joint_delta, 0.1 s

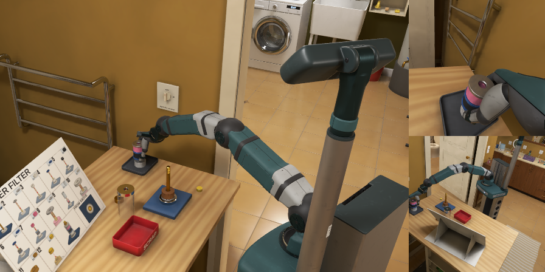R joints 1 66 50 23 31, 858 13 53, 14 31 -94, 90 -43 0, 43, tips 16 16 124, 22 75 126, 4 74 125. Torso joints 638. Base. Camera -398 858 1020, 62 -60 -50, -67 -74 5

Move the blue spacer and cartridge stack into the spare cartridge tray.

R501500503496499485t502517497i499489498m500495498
